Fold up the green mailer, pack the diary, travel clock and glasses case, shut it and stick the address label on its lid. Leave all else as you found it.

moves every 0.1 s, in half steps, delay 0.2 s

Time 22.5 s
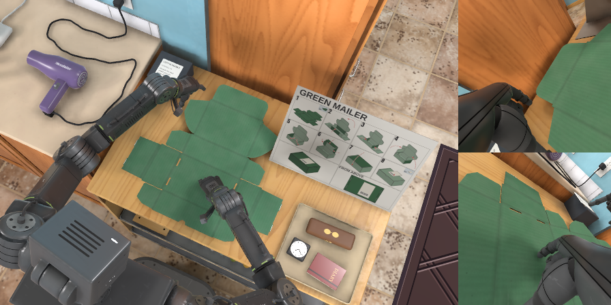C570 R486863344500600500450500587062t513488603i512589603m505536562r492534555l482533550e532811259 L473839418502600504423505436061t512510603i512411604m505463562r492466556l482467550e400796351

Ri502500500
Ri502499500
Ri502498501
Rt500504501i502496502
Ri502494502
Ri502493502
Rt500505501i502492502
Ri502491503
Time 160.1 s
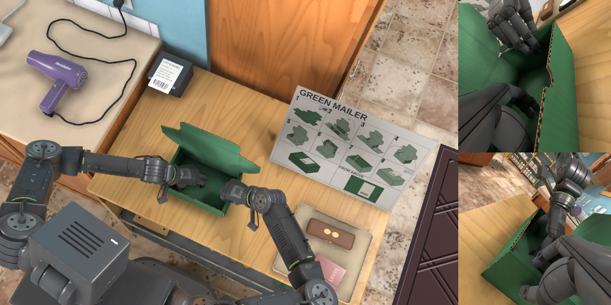C570 R502851337490599511411486544006t513526604i520544605m505544605r491534555l482533550e550791257 L473861351500600500402500479047t512491604i520430605m505433604r492466554l483467549e378798349

Ri497483491m501480488r500500498l501500498
Rm499480487r500500498
Rr500500498l500500498
Ri496482490r500500498l500500498
hold
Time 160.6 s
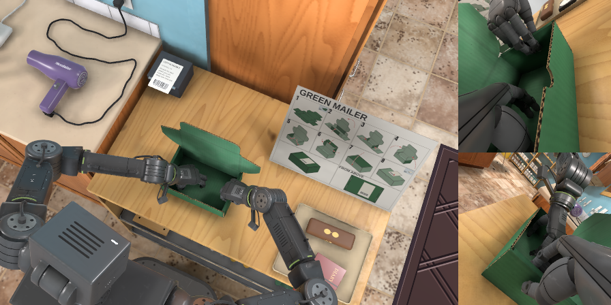C570 R502851337489599511411486543003t513528603i519544605m505544605r492534552l483533547e550791257 L473861351500600500402500479047t512491604i520430605m505433604r492466554l483467549e378798349

Rt504532482r500500498l500501498
hold
hold
Rr500501499l500501499
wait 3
R500512500500500497500r500501499l500501500
R500522500498500496500
R500532500496502492500
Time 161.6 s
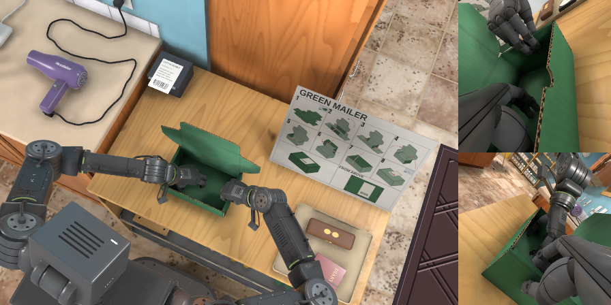C570 R502851337490599511411486543003t513528603i520544605m505544605r492535548l482534543e550791257 L473861351500600500402500479047t512491604i520430605m505433604r492466554l483467549e378798349

R500538500493502489500
R500538500493502489500t505533482i495483491m498481488r500501499
hold
hold
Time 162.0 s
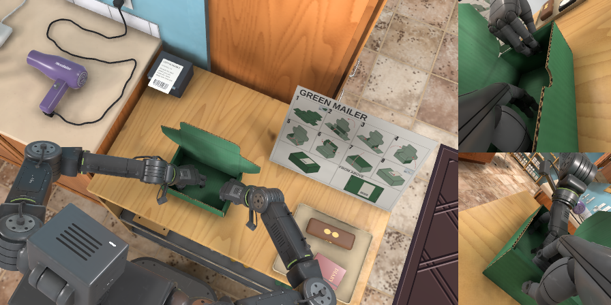C570 R502852337494599510411490544003t513528603i520543604m505543604r492535547l482535543e549791258 L472861351500600501402501479046t512489604i520429605m505432605r492466554l483467549e378798349

hold
hold
R507522498499498507500t502518493i497492496m499490495
R507514498503500512500t501500500i500499500m500499500
R508512499503500512500t500499500i500501500m500501500
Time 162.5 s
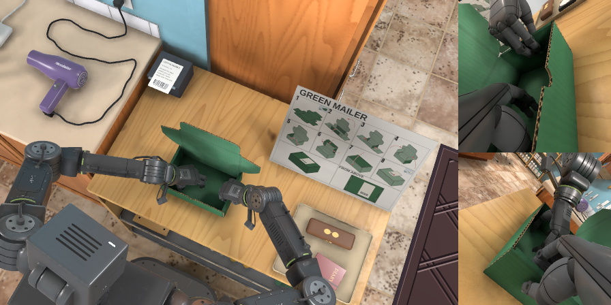C570 R502852337496600509411493544003t513528603i520543604m505543604r492536547l482535543e549791259 L472861351500600501402501479046t512489604i520429605m505432605r492466554l483467549e378798349

R506502499504502508500t500498500i501501499m500500499
R502458497502512504500t500498500i500501499m500501499
R504418495500524503500t500497500i500501499m500501499e528454474
R519410492497534508500t500492501i501510500m500511499r500500502l500498502
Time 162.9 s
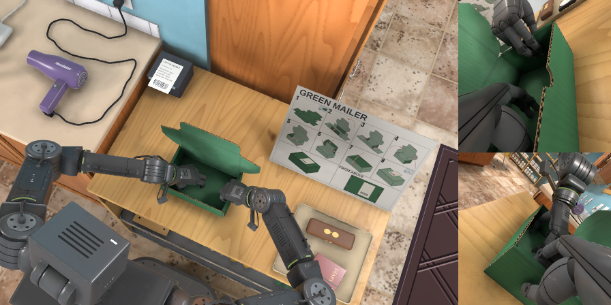C570 R503853337490599511411487544008t513526603i521546605m506546605r492537547l482535543e549792258 L473861351500600500402500479046t512490604i520430605m505433604r492466554l483467549e378798349

R538434487492540514500t500487501i500518500m500518499r500498505l500499503
R554462487489544517500t500485502i499521501m499521500r500499503l501499504
R560474486488544518500t500490501i498513501m499512501r500498505
R562478486489544520500t500497501r500500503l500500501
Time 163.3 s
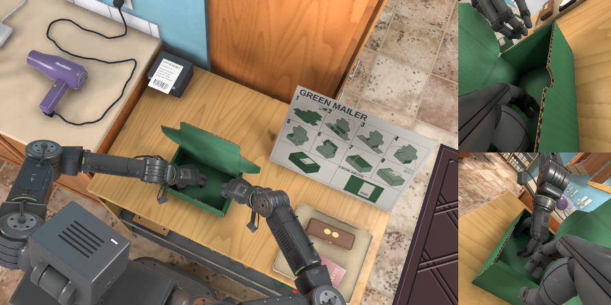C570 R505841336489599511420485558025t513518604i522556604m506557604r492536549l481534545e554785252 L473861351500600500402500479046t512491604i520431605m505433604r492466554l483467549e378798349

R562478486489544520500l500500501
R562480486488544518500t500501500m500499500r500500502l500500501
R562480486488544518500
R562480486488546518500l500500501
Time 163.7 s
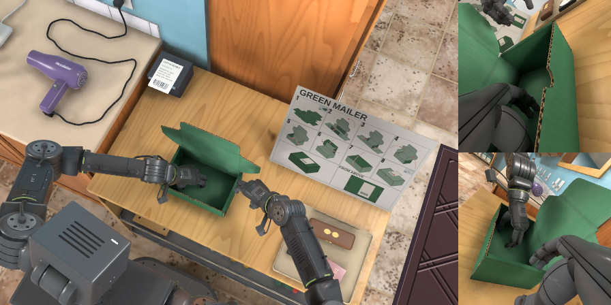C570 R516837333480598509440481578047t513510605i520569605m505569605r492535553l482534547e556780244 L473861351500600500402500479046t512491604i520431605m505433604r492466554l483467549e378798349

R561480490488546518500r500500501l500500501
R556482516492544519500
R547488547497544520500
R542494576499544520500l501499501
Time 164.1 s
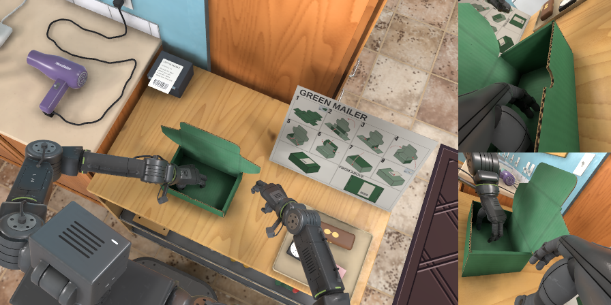C570 R526833331472596508465482592046t513510605i520569605m505569605r492534555l482534549e558775237 L473861351500600500402500479046t512491604i520431605m505433604r492466554l483467549e378798349

R536498587504542518500
R523500567503530512500e497514539
Re500504523
hold
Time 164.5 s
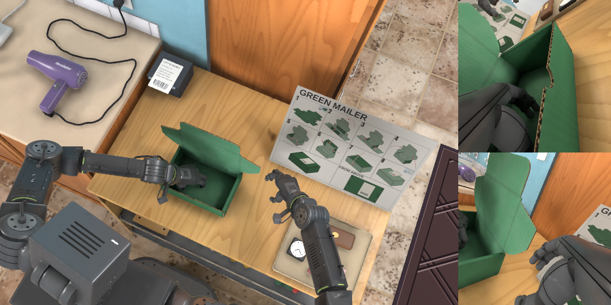C570 R534831341463592515492481598046t513510605i520569605m505569605r492534555l482533550e557777241 L473861351500600500402500479046t512491604i520431605m505433604r492466554l483467549e378798349

R500500503501502498500
R499500502
hold
hold
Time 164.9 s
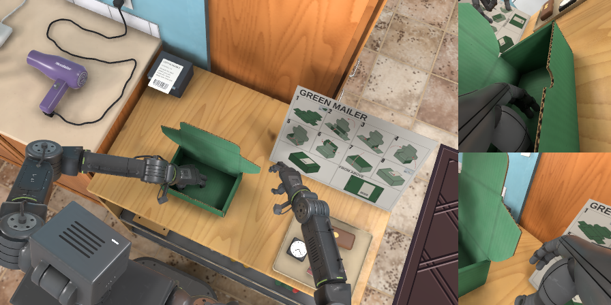C570 R535831345462591519499479598046t513510605i520569605m505569605r492534555l483533550e557778244 L473861351500600500402500479046t512491604i520431605m505433604r492466554l483467549e378798349

hold
hold
hold
R497502500
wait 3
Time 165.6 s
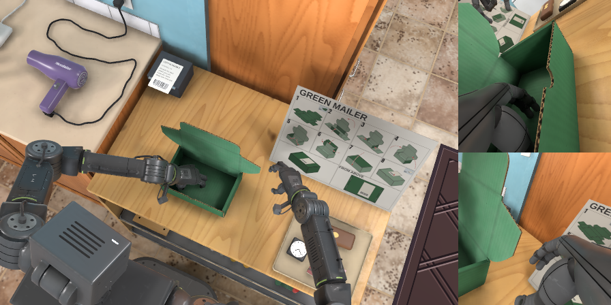C570 R535831346462591519499479598046t513510605i520569605m505569605r492534555l483533550e557778244 L473861351500600500402500479046t512491604i520431605m505433604r492466554l483467549e378798349

R482500506
R467498512
R454498517
R452498513
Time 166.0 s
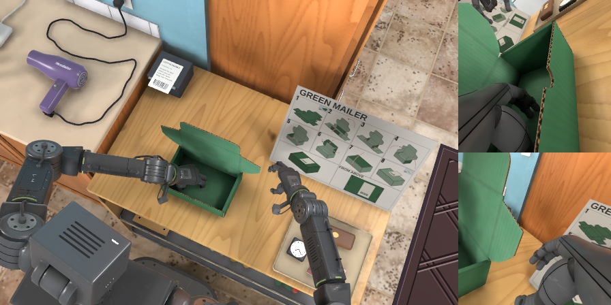C570 R534832346462591519499479598046t513510605i520569605m505569605r492534555l483533550e557778244 L473861351500600500402500479046t512491604i520431605m505433604r492466554l483467549e378798349

R452498487498498499500
R451498459498498496500
R448498436497496495500
R442498434496496492500
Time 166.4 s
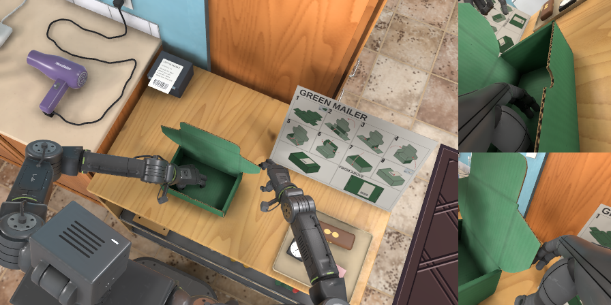C570 R526831347463591519499480598046t513510605i520569605m505569605r492534555l483533550e557779246 L473861351500600500402500479046t512491604i520431605m505433604r492466554l483467549e378798349

R431498448496494489500i501499500
R421498468497494485500i501498500
R415498494502498481500i501497500
R417498518505502478500
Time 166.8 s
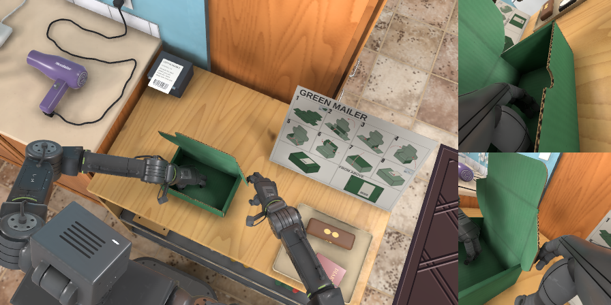C570 R517831337468593516496482598047t513510605i519571605m505569605r492534555l483533550e557777239 L473861351500600500402500479046t512491604i520431605m505434604r492466554l483467549e378798349

R427498544507506478500i502497500
R439498561509510476500
R453500572510514475500
R464502574510518475500i501501500
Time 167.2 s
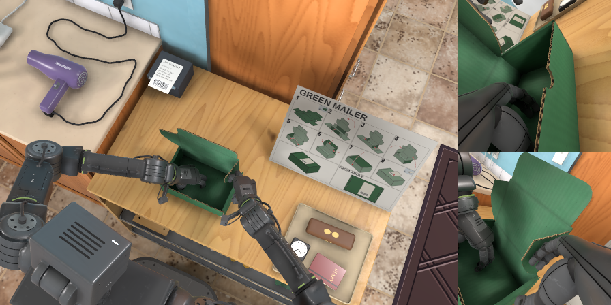C570 R504831340480596519495480598045t513510605i520567605m505569605r492534555l483533550e554785244 L473861351500600500402500479046t512491604i520431605m505434604r492466554l483467549e378798349

R476502573510520475500i500502500m501501500
R484500566509518479500i499502500
R491500547507512485500
R497500520503504492500m501504501
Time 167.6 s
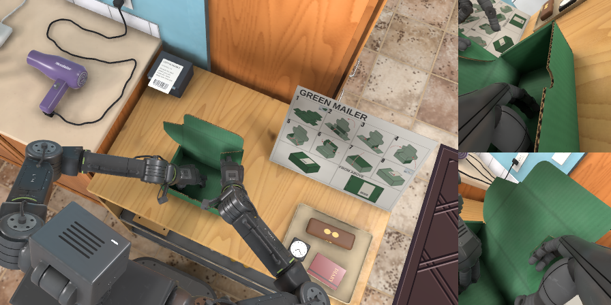C570 R499831352495597525502475597044t513510605i521568605m505566605r492534555l483533550e546797256 L473861351500600500402500479046t512491604i520431605m505433604r492466554l483467549e378798349

R504500482499494504500
R510500449493486515500
R517500430490482523500m500503500e551448433
R528500426489480524500m499502500
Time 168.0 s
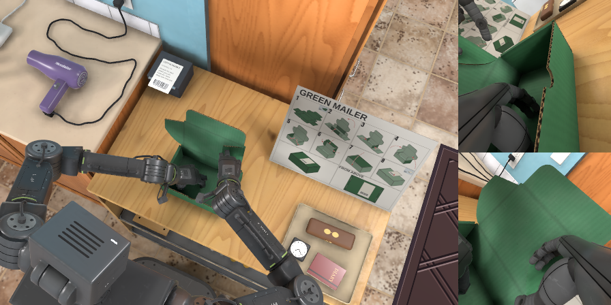C570 R499831354498596527503473596046t513510605i520568605m506569606r492534555l483533550e543800260 L473861351500600500402500479046t512491604i520431605m505433604r492466554l483467549e378798349

R542502431489482527500
R556502442489484527500
R570500456490490525500m500500499
R577498474491494521500m500498500
